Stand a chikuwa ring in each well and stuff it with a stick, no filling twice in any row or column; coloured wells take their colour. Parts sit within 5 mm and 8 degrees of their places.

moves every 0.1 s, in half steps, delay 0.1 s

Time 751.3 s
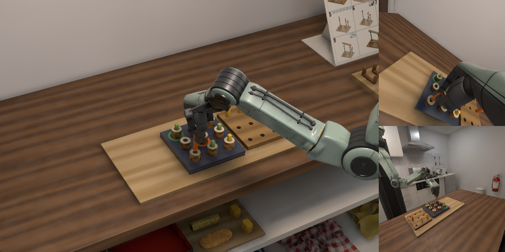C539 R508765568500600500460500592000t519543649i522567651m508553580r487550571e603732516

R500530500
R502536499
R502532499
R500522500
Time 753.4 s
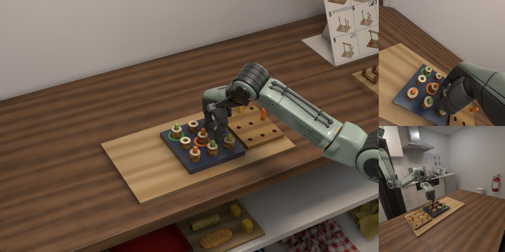C539 R523769581500600500456500590012t519534649i521578650m508554585r487549578e612734516

R577500568502498499500m500500502r500500501
R577500568502496499500
R578500570m500499502
R575500569500498500500
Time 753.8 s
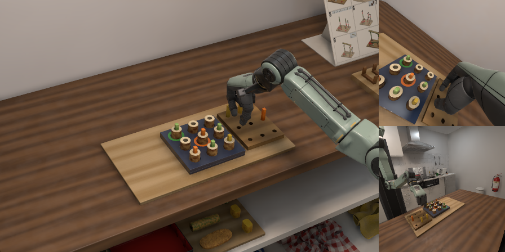C539 R540769597500600500454500589012t519534649i521578650m508553588r487549579e619735516

R570500564500496500500
R561502556502496499500m500500501
R550502543
R533506528
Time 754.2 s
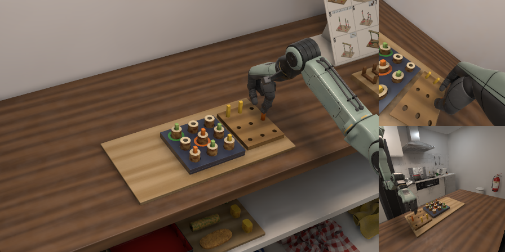C539 R555770611499600499451500587012t519534649i521578650m508553589r487549580e621735518

R517510516
R506508506
hold
hold
